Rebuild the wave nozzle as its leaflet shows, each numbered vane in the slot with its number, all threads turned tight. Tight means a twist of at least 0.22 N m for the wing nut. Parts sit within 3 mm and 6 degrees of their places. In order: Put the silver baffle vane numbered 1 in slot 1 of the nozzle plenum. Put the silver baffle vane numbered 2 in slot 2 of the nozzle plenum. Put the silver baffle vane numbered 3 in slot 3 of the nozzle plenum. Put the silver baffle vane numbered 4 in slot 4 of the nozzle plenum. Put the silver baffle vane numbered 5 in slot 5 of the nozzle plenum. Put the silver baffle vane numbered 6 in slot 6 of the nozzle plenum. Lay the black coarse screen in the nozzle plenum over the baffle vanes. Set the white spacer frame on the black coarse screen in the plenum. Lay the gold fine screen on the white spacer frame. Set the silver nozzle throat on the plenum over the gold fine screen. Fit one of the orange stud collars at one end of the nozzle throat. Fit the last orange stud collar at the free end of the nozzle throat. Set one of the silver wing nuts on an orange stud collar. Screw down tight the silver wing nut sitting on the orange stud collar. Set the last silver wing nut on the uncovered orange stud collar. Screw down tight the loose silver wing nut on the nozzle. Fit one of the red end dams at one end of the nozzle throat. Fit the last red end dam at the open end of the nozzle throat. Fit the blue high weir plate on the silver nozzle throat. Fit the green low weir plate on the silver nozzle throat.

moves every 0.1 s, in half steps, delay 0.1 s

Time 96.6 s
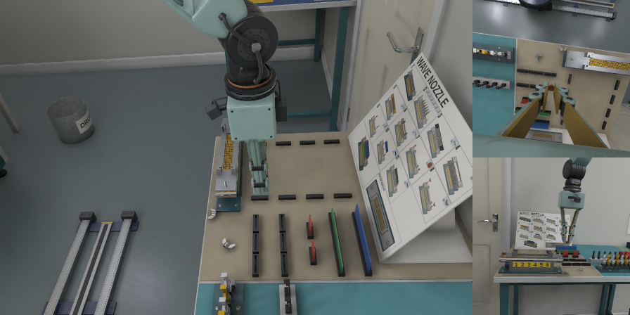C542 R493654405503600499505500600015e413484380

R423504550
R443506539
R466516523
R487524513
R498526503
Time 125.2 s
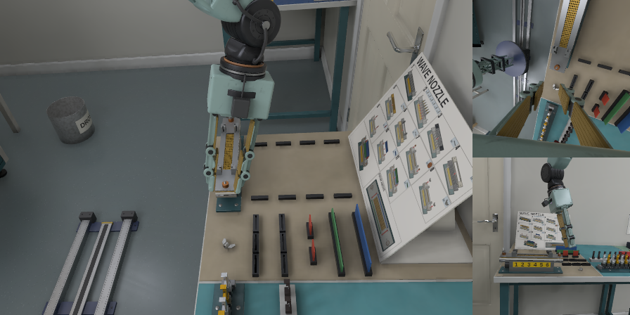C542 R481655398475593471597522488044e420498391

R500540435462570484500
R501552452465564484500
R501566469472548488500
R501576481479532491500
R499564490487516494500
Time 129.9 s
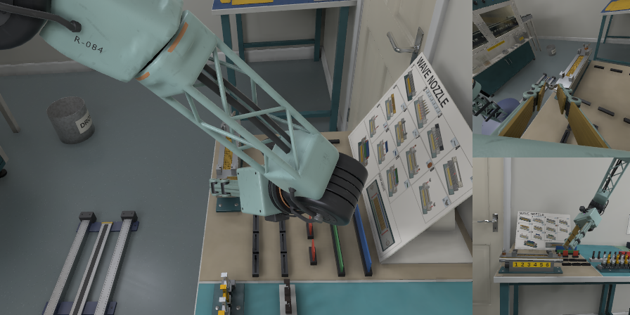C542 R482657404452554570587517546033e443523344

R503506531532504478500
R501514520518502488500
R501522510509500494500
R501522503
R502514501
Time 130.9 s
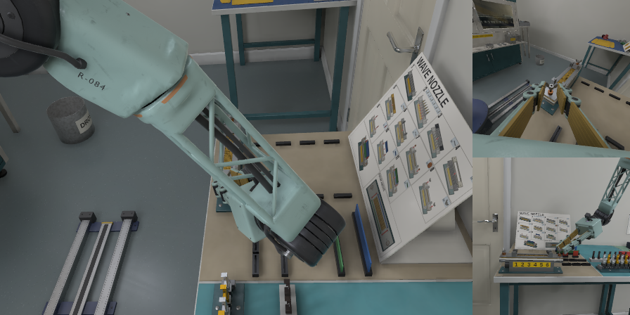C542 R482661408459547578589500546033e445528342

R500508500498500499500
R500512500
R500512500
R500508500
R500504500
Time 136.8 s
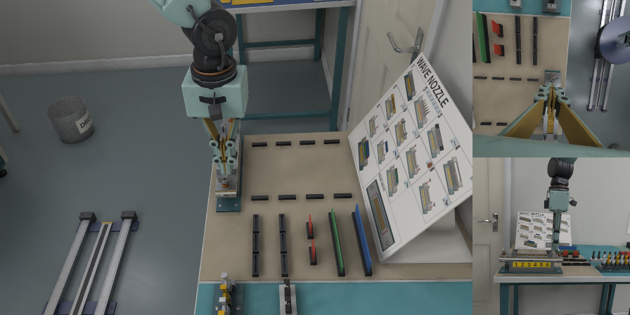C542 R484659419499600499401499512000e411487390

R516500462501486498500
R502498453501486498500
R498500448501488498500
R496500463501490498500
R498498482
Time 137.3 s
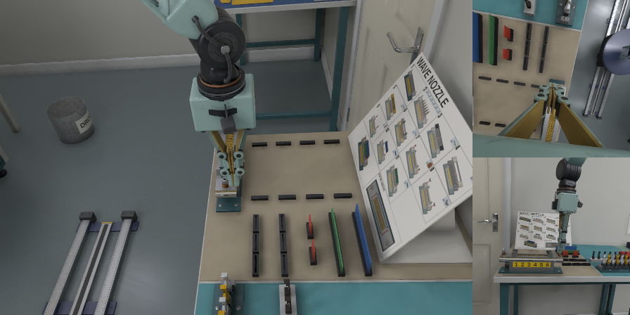C542 R485659408500600501400500500000e412485383

hold
hold
R498502499497500501500
R484502494497496501500
R468502490497490501500
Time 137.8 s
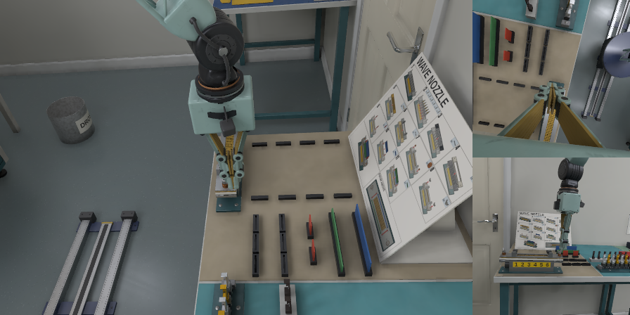C542 R485659408500600500400500499000e412485383

R452502492499486502500
R452500499499486502500
R459502514499486502500
R474500531499486502500
R485502543499486502500
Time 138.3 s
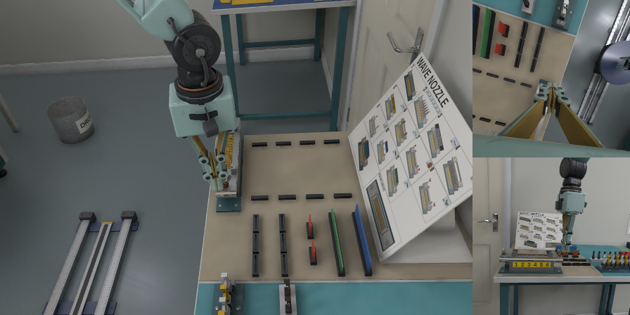C542 R475660411501600499401501485000e408481385

R490500547501488503500
R504500544501488503500
R519502537502486501500
R533502527502486501500
R540500515502486501500
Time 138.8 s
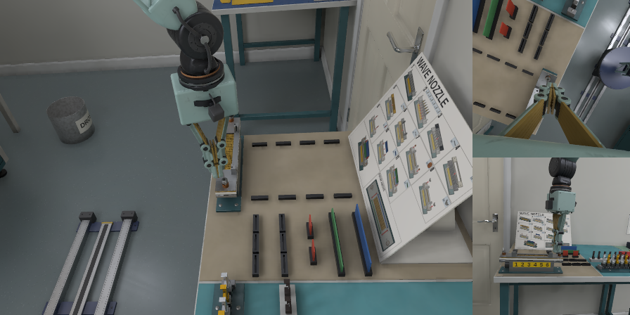C542 R477660420499600498403499475000e408484391

R546500500503488499500
R538502482501488498500
R528500468501486498500
R521500461501486498500
R511500455501488498500
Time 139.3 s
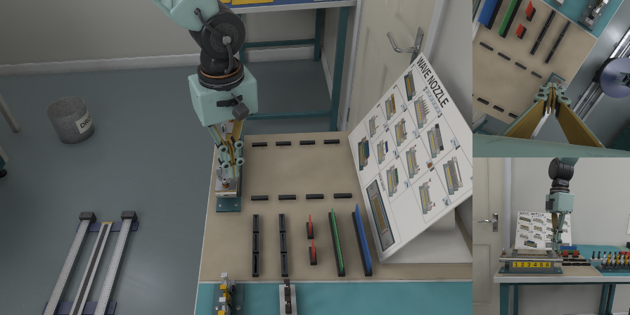C542 R486660414499600499407499463000e413487388

R501498455501488498500
R483498464501486498500
R467500473498486499500
R457500485497488501500
R455500496497488501500
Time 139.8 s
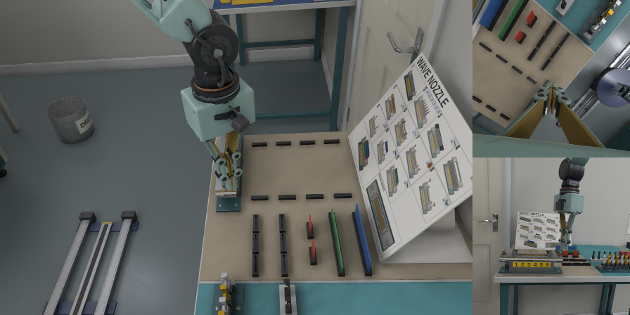C542 R479660407500600500412500452000e411483383

R464500514499486502500
R470500530499486502500
R475502541499486502500
R478502543499486502500
R499500538499486502500
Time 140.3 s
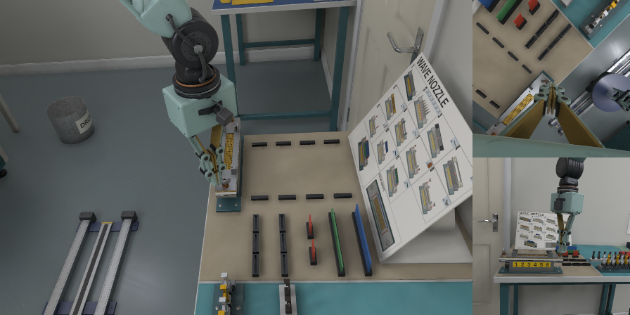C542 R473660415500600499419500442000e407481388

R520502535501488503500
R534502532502488501500
R540502527503488499500
R542502506503486499500
R541500482503486499500
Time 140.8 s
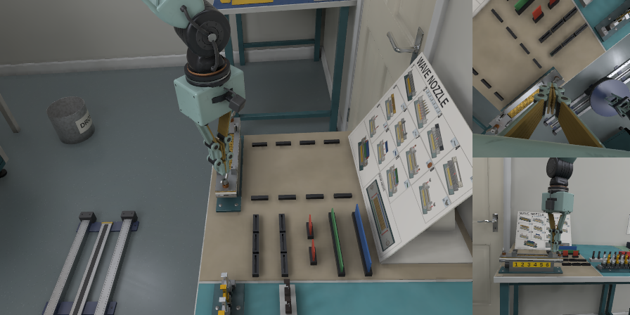C542 R480660421499600498425499434000e410486392

R538500468503486499500
R535500466501486498500
R517500461499488497500
R498498460499488497500
R482500459
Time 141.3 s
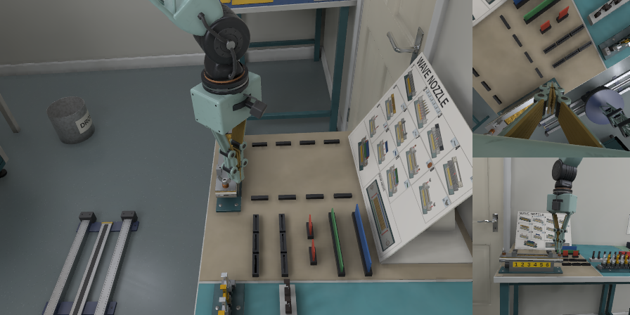C542 R486660412500600499434499425000e413487386

R472500462
R461500476
R457500500
R455500520
R458500530
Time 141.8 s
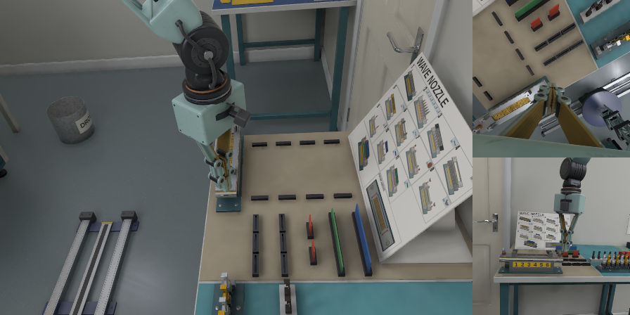C542 R476660409501600499434500425000e409482384

R469502539
R483502539
R492502526
R498500511
hold
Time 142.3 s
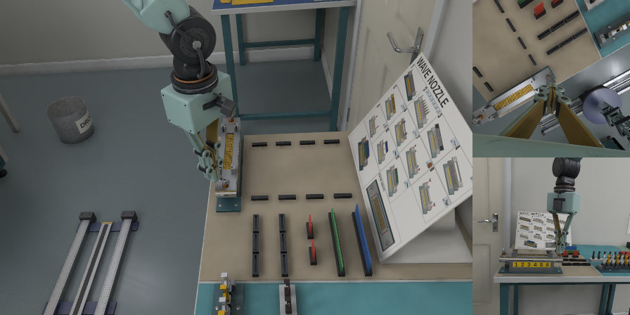C542 R473660416500600498434499425000e407481389

hold
R502492501
R504484501502498501515
R517484497502490501500
R530492491502484501500
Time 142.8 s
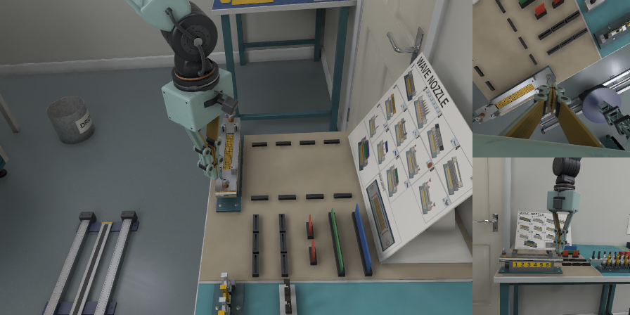C542 R474658415500600499436499423000e406481388

R534502489500484500500
R528508490500486500500
R518512495501490498500
R508514498
R500508500
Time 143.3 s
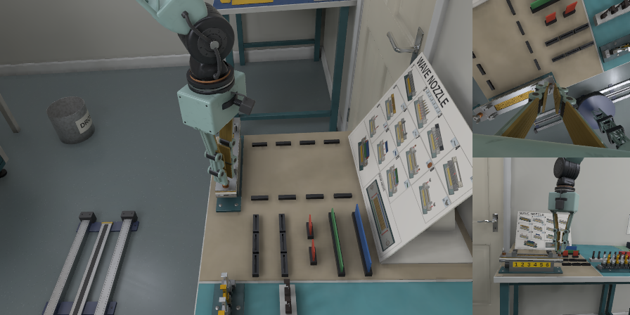C542 R480660414499600500445499417015e410484387

hold
hold
R500500500500500500485
hold
hold
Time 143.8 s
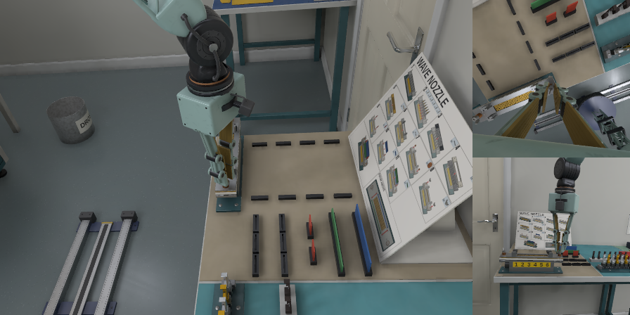C542 R480660414500600500445500417009e410484387

hold
hold
hold
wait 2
R499500502500534500500
R499500502500566500500
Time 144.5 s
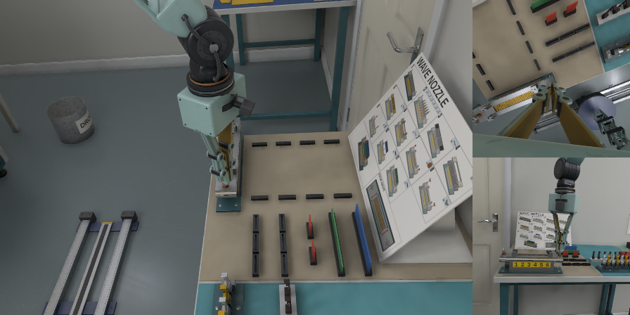C542 R480660414499600500444500417002e410484387

R500500500500582500500
R500500500500584500500
R500500500500584500500
R501500503500582500500
R501500503500584500500
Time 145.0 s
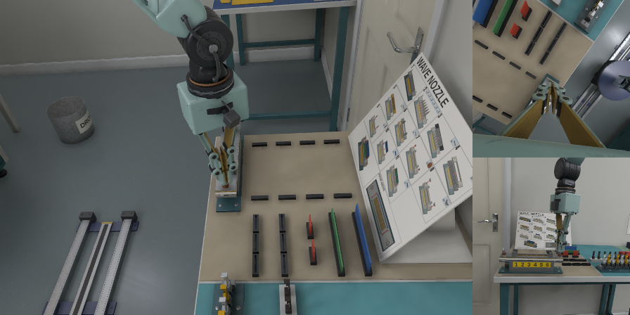C542 R480660413500600500401500483002e410484387

R501500503500584500500
R502500501498584499500
R502500501500580500500
R502500501500572500500
R503500502500564500500
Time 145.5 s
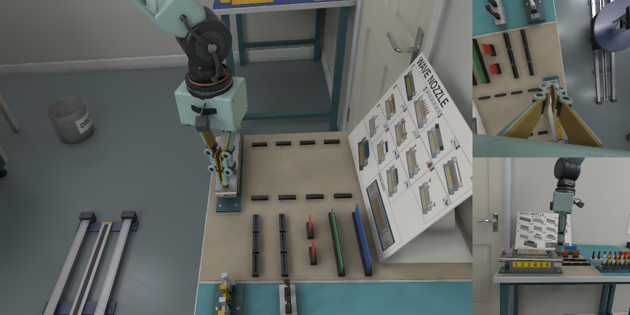C542 R479660413500600500412500547002e410484387

R503500502500560500500
R503500502500560500500
R503500502500558500500
R503500502498558499500
R503500502500560500500
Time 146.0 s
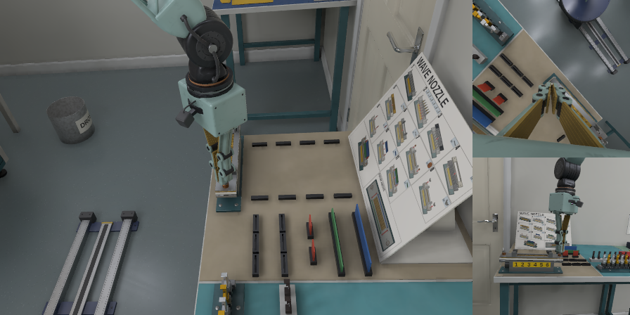C542 R479660414500600499452500588002e410484387

R504500501500560500500
R504500501503560499500
R504500501500558500500
R504500501500546500500
R504500501498532499500
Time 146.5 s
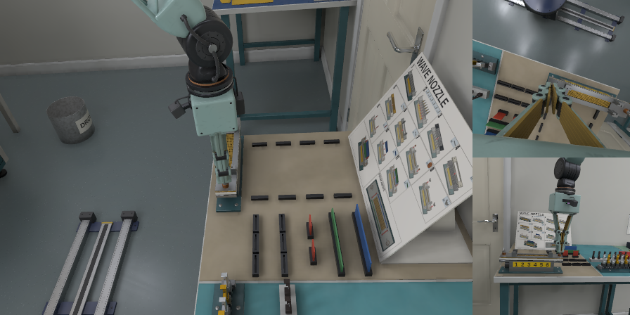C542 R479660414499600500497500600003e410484387

R503500499501524498500
R503500499501522498500
R503500499501524498500
R503500499498524499500
R500500500500496500500
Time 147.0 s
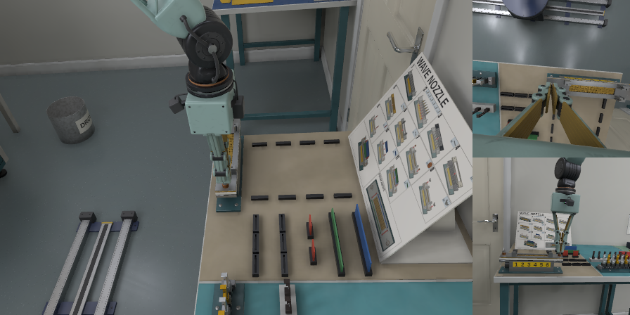C542 R479660414499600500514500599004e410484387

hold
hold
hold
hold
R500500500500510500500
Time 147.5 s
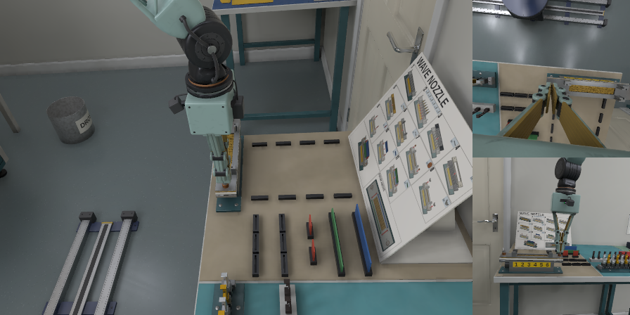C542 R479660414499600500510500600002e410484387

R500500500503518499500
R500500500500518500500
hold
hold
hold
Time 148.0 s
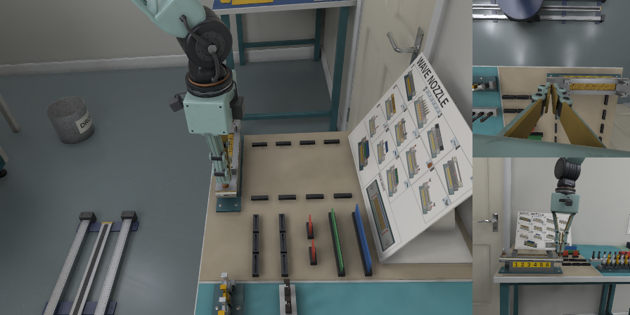C542 R479660414499600500517501599004e410484387

R500500500503504499510
R500500500502504501507
R500500500500504500500
hold
hold
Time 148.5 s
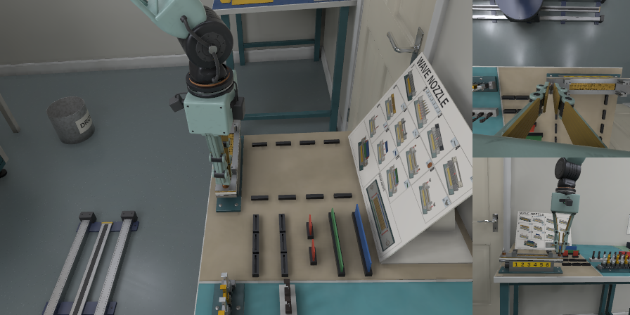C542 R479660414499600501518499598013e410484386

R500488500
R503476499500500500503
R514468493500492500500
R532472485500480500500
R552484477500462500500
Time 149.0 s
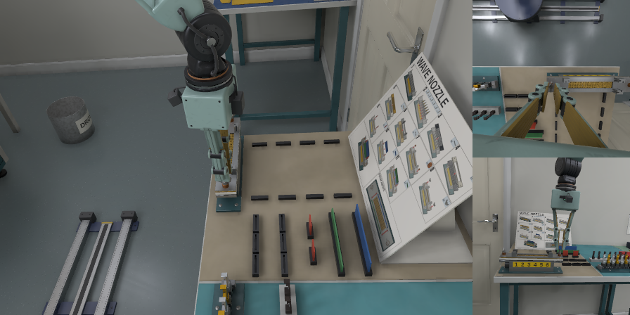C542 R481655413500600501515499599016e409482384

R562494472500446500500
R574502465500436500500
R579502464500430500500
R581500462499426497500
R582500464499426497500
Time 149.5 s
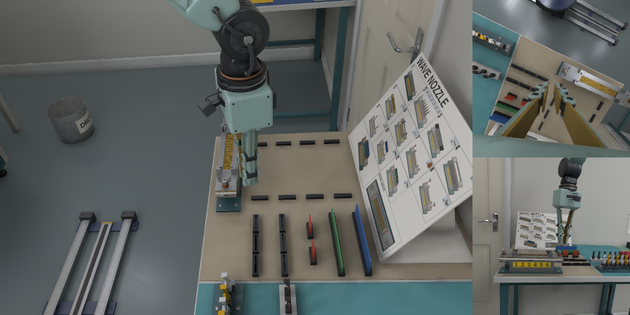C542 R498654405498600501463498593016e418490379

R581500462499426497500
R582502464499426497500
R576508466501424496500
R570514467501424496500
R557526473501430496500
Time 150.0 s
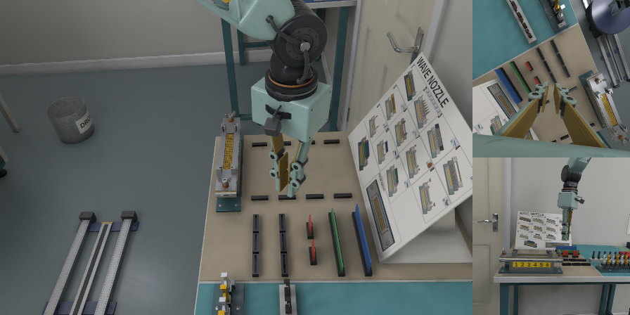C542 R520655395498600500410498544016e428502373

R542534480501438496500
R528544487499450494500
R517552492499462494500
R508548498499478497500
R503536499
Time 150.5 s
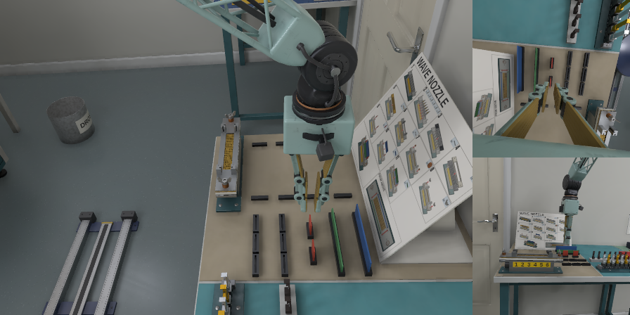C542 R527666391499600500400499504016e435512372

R500522500
R499512502
R499506502
R500504500
hold
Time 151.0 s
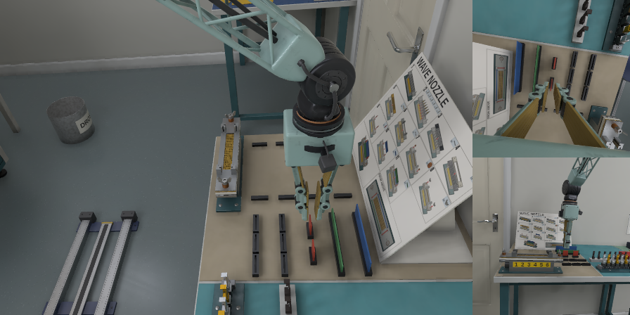C542 R527669391499600500400499504016e436514372

hold
hold
hold
R500508500
R500518500
R500530500
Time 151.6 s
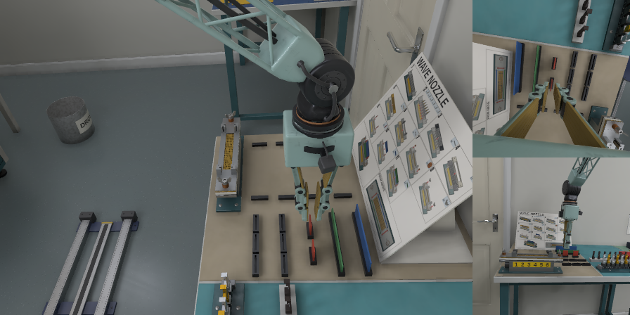C542 R527670391500600500400500504016e436514372

R499532502501502498500
R499528502
R500516500501500498484
R500506500
R500502500
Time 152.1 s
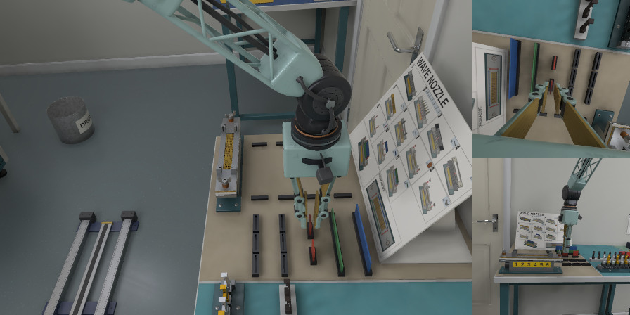C542 R527677391500600500400500504016e437517372

hold
hold
hold
R500498500
R500486500
R500470500
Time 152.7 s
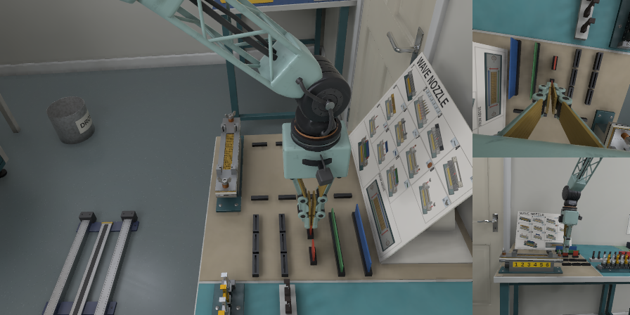C542 R527677391500600500400500504002e437517372

R500438500500506500500
R499412502500514500500
R490392515501534498500
R478392533504552498500
R460416563504566498500
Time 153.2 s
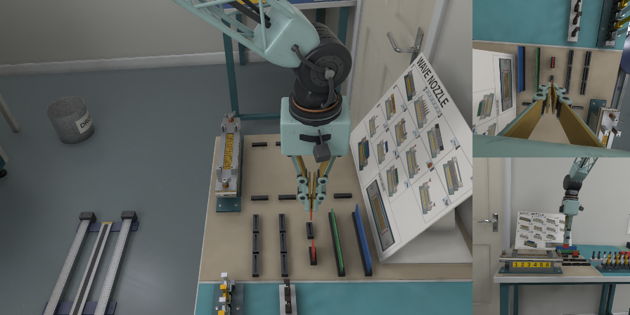C542 R526657393503600501402502521002e428502372

R447444587504570498500
R435478608504568498500
R428492615504564498500
R425500619505562496500
R426500617507560497500
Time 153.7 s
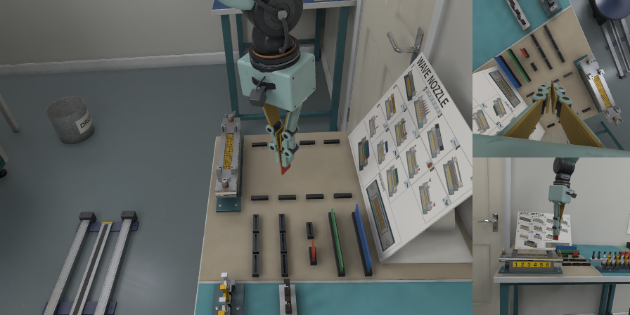C542 R511647418508600502431504572002e415489387

R429498614507560497500
R431500610506560499500
R432500609506558499500
R433500607507554497500
R436500599507548497500
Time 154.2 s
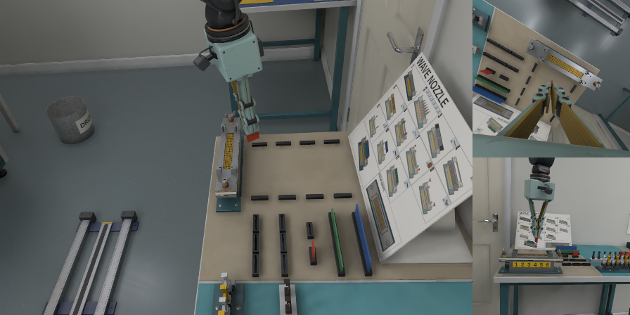C542 R492647449513599500482503598002e403486405

R443502589506540499500
R453502574504526501500
R465506559502514501500
R479514534502506501500
R490524515
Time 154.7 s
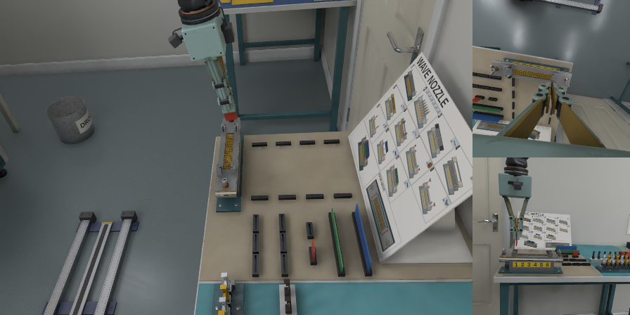C542 R481648467515599498504501600002e397487416

R499522502
R501512498
R501506498
hold
R500502500
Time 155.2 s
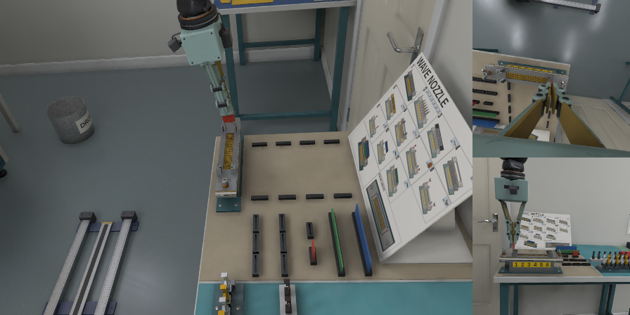C542 R481652467514599499504500600002e398488417

hold
hold
R500502500
R500504500
R502506501
R502506501
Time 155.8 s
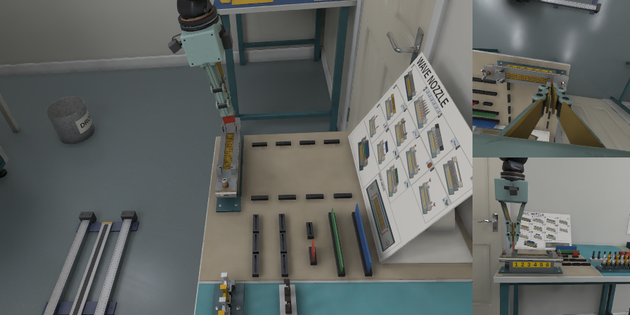C542 R481652467514599499504500600002e398489417

R501504498
R499504497
hold
R499502497
hold
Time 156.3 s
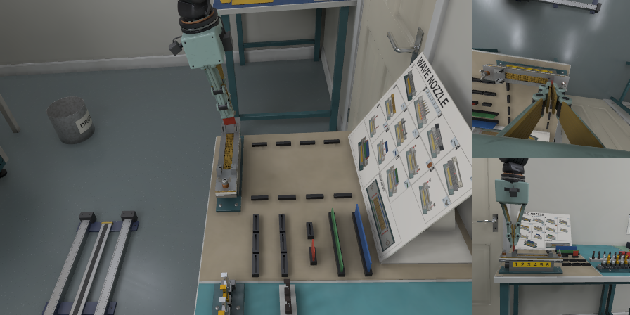C542 R481653467514599499504500600002e399489417

hold
R498502499501500503500
R498502499501500506500
R502502501501500510500
R506502502499500516500
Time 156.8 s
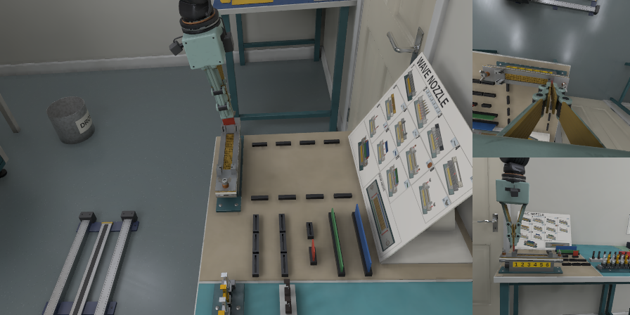C542 R481653467510599500504500600002e400490416

R506504502499500516500
R504504501502500508500
R503502499502500504500
R503504499502502504500
R502502501
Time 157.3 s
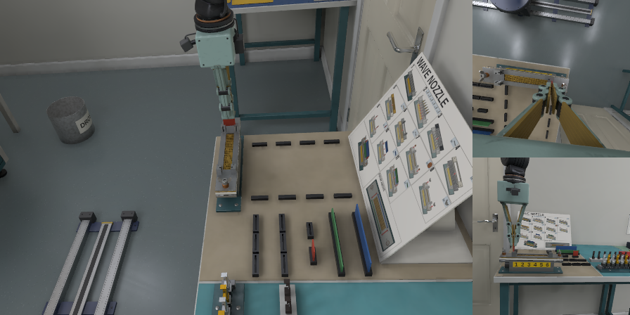C542 R482654467501600500504500600002e405495416

R503504499
R502506501500498500500
R502510501
R500512500
R500512500
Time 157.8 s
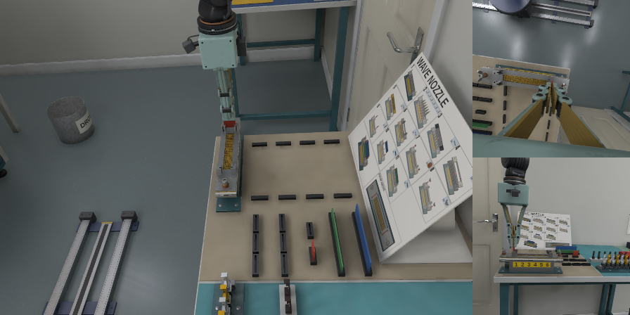C542 R482656467500600500504500600002e406497416

R500508500
R500508500
hold
hold
R500500500
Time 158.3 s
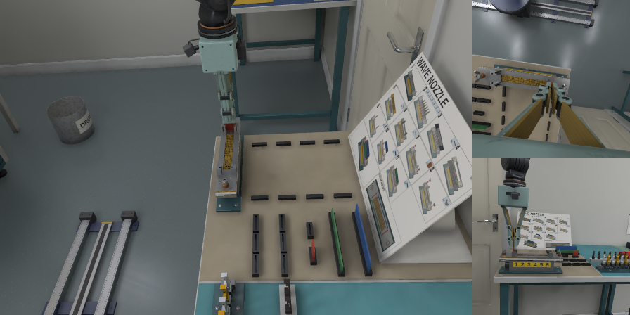C542 R482658467500600500504500600002e406498417

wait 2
R500500500500500500510
R500500500500500500503
R500492500
R500480500
R506470492500500500507
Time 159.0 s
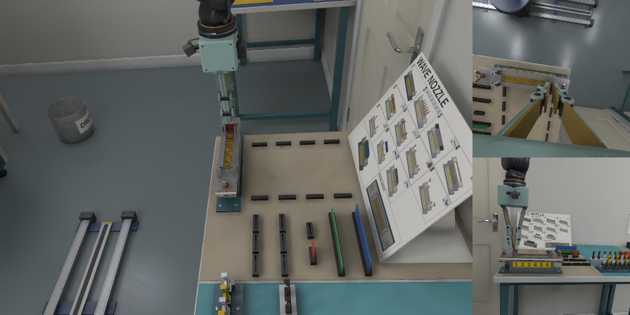C542 R482655467500600500504500600008e406497416

R512466479500496500500
R524474453500488500500
R537486424500476500500
R548498400500462500500
R555502385499452502500
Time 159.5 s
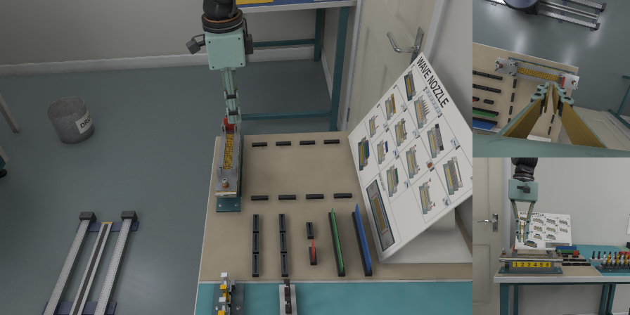C542 R491651449501600500483500599011e408493407

R556500384499446502500
R557500382500444500500
R557502382498444499500
R557500382498444499500
R558500385498444499500
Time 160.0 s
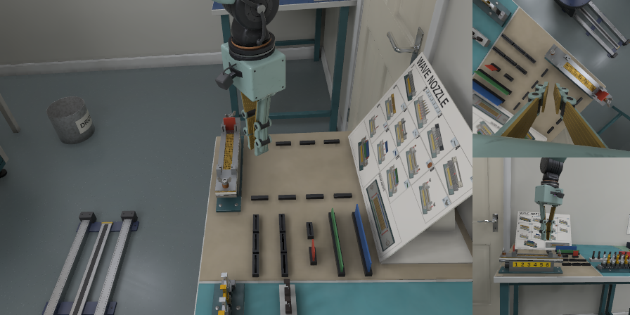C542 R503651422500600501442499581016e417493389

R556500384497444498500
R556500381497444498500
R557502382497444498500
R558504385498444499500
R555506390498444499500
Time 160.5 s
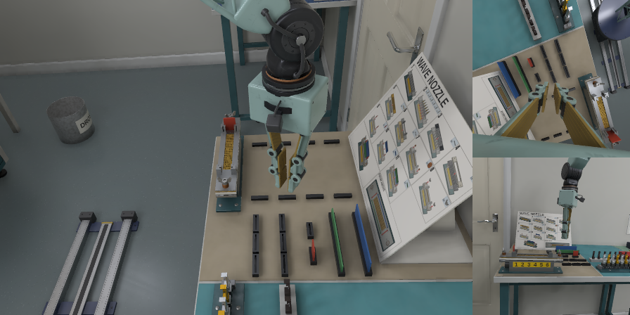C542 R518651392499600501410499543016e425497371

R545520405497446498500
R536540425498452496500
R525554452498462496500
R516564470497476498500
R508560488497486498500
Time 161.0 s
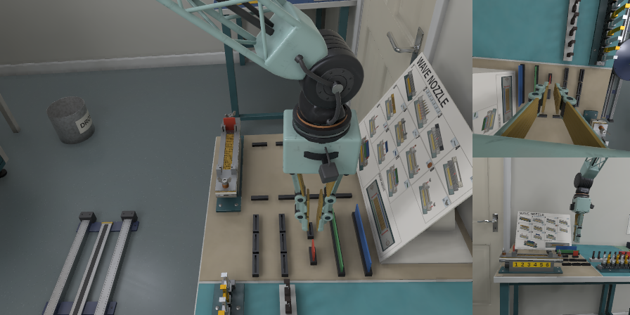C542 R526661374499600501400499507016e433506361

R502546497
R500530500
R499516502
R499510502
hold
